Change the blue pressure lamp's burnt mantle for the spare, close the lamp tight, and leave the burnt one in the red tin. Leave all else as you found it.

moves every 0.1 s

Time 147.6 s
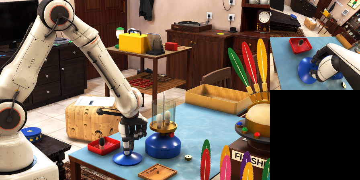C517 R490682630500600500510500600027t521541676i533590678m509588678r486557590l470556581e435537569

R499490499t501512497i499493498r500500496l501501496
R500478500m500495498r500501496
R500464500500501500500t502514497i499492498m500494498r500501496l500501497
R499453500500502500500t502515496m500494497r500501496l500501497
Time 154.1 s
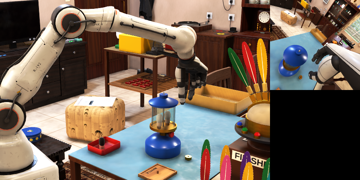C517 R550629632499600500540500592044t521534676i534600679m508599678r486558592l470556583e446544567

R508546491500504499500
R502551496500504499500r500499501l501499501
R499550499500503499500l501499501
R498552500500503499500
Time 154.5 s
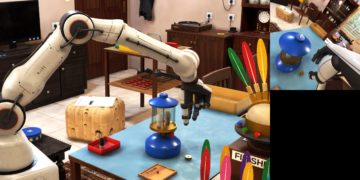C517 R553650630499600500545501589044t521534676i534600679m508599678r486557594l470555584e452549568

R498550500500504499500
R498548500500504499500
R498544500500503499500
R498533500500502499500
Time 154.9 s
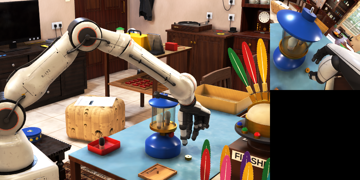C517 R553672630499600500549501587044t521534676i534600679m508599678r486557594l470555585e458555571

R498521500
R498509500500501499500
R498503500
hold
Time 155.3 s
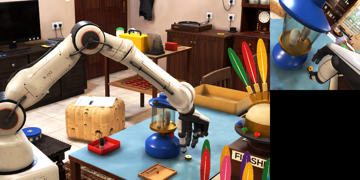C517 R553678630499600500551500586044t521534676i534600679m508599678r486557594l470555585e459557572

hold
hold
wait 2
R502505500
R504512500
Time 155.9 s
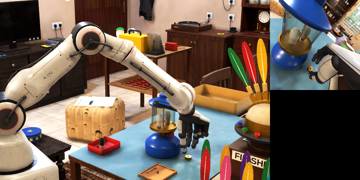C517 R553680630500600500551500586044t521534676i534600679m508599678r486557594l470555585e460557572

R503519499
R502521499
R501518499
R500512499
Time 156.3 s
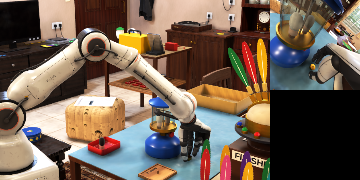C517 R554688630499600500551501586044t521534676i534600679m508599678r486557594l470555585e464563573

R499505500
R499501500
hold
Ri500499499
hold
hold
R499499500
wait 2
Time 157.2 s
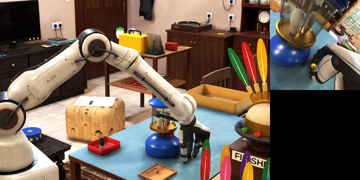C517 R554689630500600500551500586044t521534676i534598677m508599678r486557594l470555585e464563573

R499499500t500505500i500497500m501495500
hold
Rt500504500i500497500m500495500
Rt500504500i500497500m500495500
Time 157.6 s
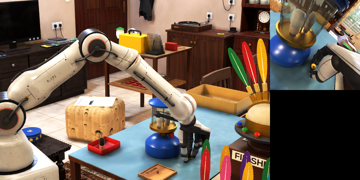C517 R554689630500600500551500586034t522539676i534595677m509593678r486557594l470555585e464563573

Ri500497500m500495500
Rt500504500i500497500m500495500
Rt500504500i500497500m500495500
Rt500504500i500497500m500495500
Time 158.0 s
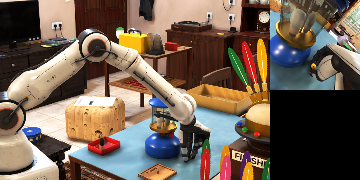C517 R554689630500600500551500586024t522543677i534591678m509587678r486557594l470555585e464563573

Rt500504500i500497501m500495500
Rt499499500i500497501m500499500
Ri500495500
Ri500494500
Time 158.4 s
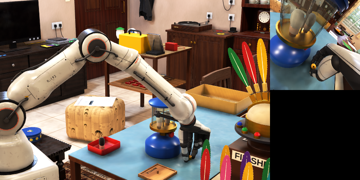C517 R554689630500600500551500586022t521543677i534586678m509585678r486557594l470555585e464563573

Ri500494500
Rt501504499i500499499m500498499
Rt501511497i499497498m500496498r500500497l500501498
Rt502515496i499495497m499494497r500500496l501500496
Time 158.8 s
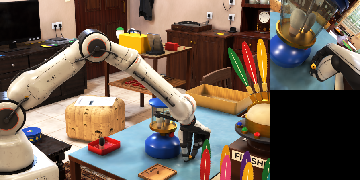C517 R554689630500600500551500586019t521545676i534585678m509584677r486557592l470556583e464563573

R499497500t501511498i499495499m499495499r500500496l501501496
R499493500i499495499m500495499r500500496l501501496
R500488500m500495498r500500496l501501496
R500486500m500494497r500501496
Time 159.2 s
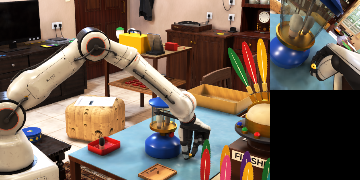C517 R554686630500600500551500586018t522545677i534585678m509584678r486557586l471557578e463562573

R500479499500497499500r500501496l500501497
R499469499500493500500t500511497r499501496l500500497
R500457500500490500500i499495498r499501496l500501497
R500448500500488500500t501513496i498494497m500494497l500501497
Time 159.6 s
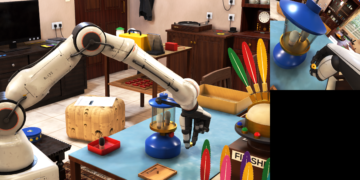C517 R554671630501600500541500591017t521545677i534584678m509584678r486558582l470558574e460558571

R500444501500486501500t501514496i498494498r500502498l500501498
R501444502500486501500l500501499
R503445504500486501500i499493498r499502499
R504445506500486501500
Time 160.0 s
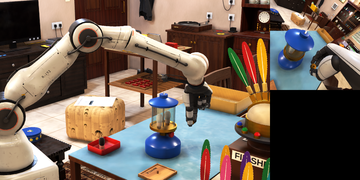C517 R555647632501600500520500598017t522546676i534585678m509584677r486560580l469559573e458555569

R501447510500486501500
R494450516500485501500
R483455520500484501500
R471461521500485501500
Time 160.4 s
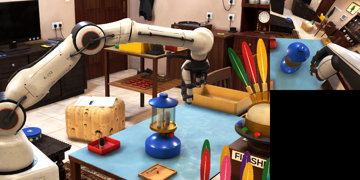C517 R551626639501600500497500600017t522546676i534584678m509584677r485560580l469559573e459557572

R461466521500485501500
R456470520500485501500
R458478519500485502500
R463488516499485502500
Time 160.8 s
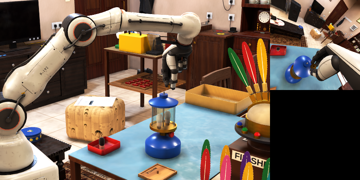C517 R533615647501600500475500597017t522546676i534584678m509584677r485560580l469559573e452551575

R474500511500488502500
R486510505500493501500
R495511501500497501500t500513496r500501499
R498506500
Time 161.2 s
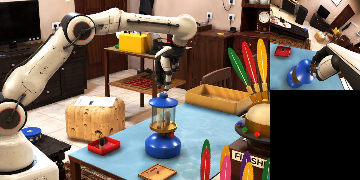C517 R528619650501600500466500594017t521546676i534585678m509584677r485561580l469559572e451550576

hold
hold
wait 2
R499500498
R499501498
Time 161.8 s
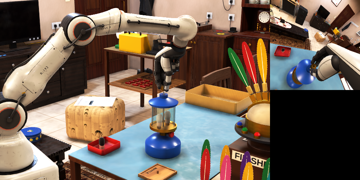C517 R528619650500600500466500594017t521546676i534584678m509584677r486561580l469559572e451551576

R499502498
R499503499
R499503499
R499503500
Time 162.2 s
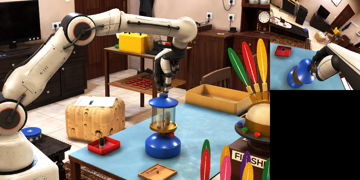C517 R528621649500600500466500594017t521546676i534584678m509584677r486561580l469559572e451551576

R499503500
R499504499
R499504499
hold
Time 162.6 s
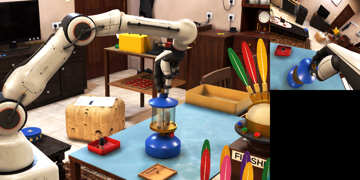C517 R528622649500600500466500594017t521545676i534584678m509584677r486561580l469559572e451551576

R499499499
hold
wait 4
R499499500500505500500t500516495m500492497
R499499500500512500500t500520494i498491497m499490496
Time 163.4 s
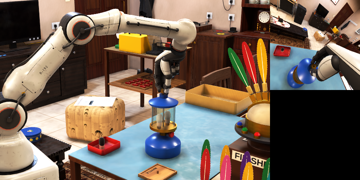C517 R528622649500600500469500595017t521545676i534584678m509583677r486561580l469559572e450550576

R499499500500523500500t501521494
R499499500500533500500
R499499499500536499500
R499499499500536498500
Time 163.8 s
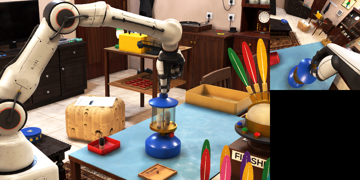C517 R528622649498600500520501598016t520546676i533584677m508583677r486561580l469559572e439540572

R499499499500534498500
R499499500500530498500
R499499499500527498500
R499499499500524499500
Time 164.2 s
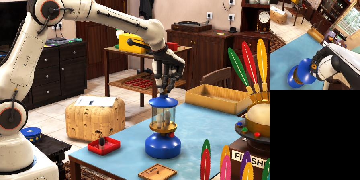C517 R528622649499600501560500580016t520546676i533584677m508583677r486561580l469559572e427533569

R499499499499523499500
R499499500499523499500
R499499500499523499500
R499499499499523499500
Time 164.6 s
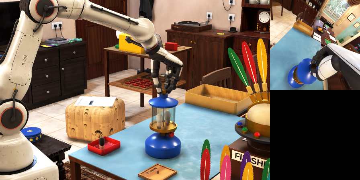C517 R528622649499600501585500553016t520546676i533584677m508583677r486561580l469559572e422532569

R499499500499523499500
R499499500499524499500
R499499499499527499500
R499499499499529499500
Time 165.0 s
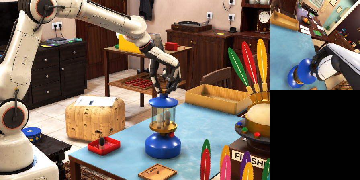C517 R528622649500600501599500517016t520546676i533584677m508584677r486561580l469559572e421532572

R499499500498535500500
R499499500498541500500
R499499499498543500500
R499499499499543500500
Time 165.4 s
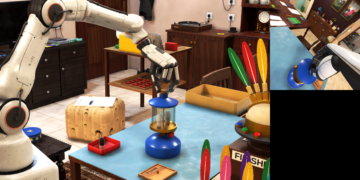C517 R528622649500600501590500457016t520547676i534584678m508584677r486561580l469559572e425537582

R499499499499542500500
R499499499498539500500
R499499499498535501500
R499499499499525501500
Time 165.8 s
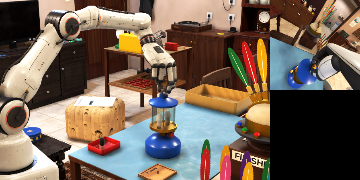C517 R528622649501600500558500419016t520547676i534584678m508584677r486561580l469559572e435550596

R499499499500516501500
R499499499500507501500
R499499499500502501500
hold
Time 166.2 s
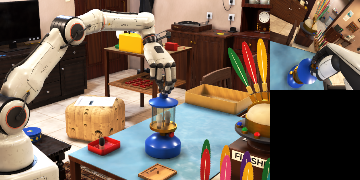C517 R528622649501600500545500411016t520547676i534584678m508584677r486561580l469559572e439555600

hold
Rt501511497i499494498m500494497
R498499498500499500500t500501500i500499500m500499500
R498499498500494500500t500499500i500501500m500501500
R499499498500489501500t500499500i500502500m500502500
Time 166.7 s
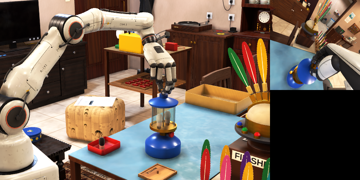C517 R528622649500600500551500414020t521545677i534586678m508585678r486561580l469559572e438554599

R499499498500479501500t499499500i500502500m500502500
R500499498500469500500t500498500i499502500m500503500
R499498498500463499500t500495500i500505500m500507500r500498503l500499502
R500498499501460499500t500495500r501495505l500499505
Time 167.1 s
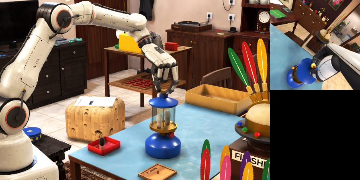C517 R528623649500600499585500447029t521541677i534591678m508591678r486559581l469558574e430543590

R500498499501457500500t501498500i500503500m501503500r500498508l500498504
R500498498501455500500r500499505l501498507
R499498498502457500500r500500504
R499498498502463499500r500500503l500501504
